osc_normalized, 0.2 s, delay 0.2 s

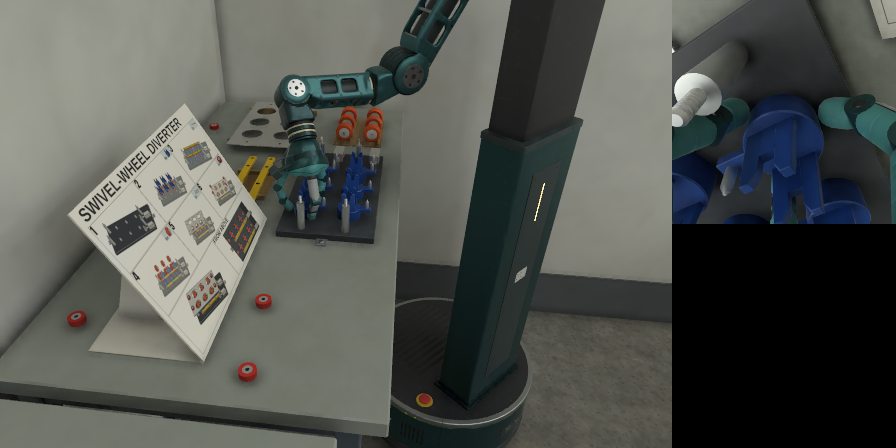R 140 435 35, 1 0 -100, 95 -30 1, 53, tips 0 -35 152, 30 17 152, -30 17 152. Base. Camera -655 1026 632, 64 -54 -55, -65 -76 1

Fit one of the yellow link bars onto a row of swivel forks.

[0.000, 0.000, 0.017, 0.000, 0.000, 0.000, 0.17, 0.000, 0.000, 0.000, 0.000, 0.000, 0.000, 0.000, 0.000, 0.000, 0.000, 0.000, 0.000]
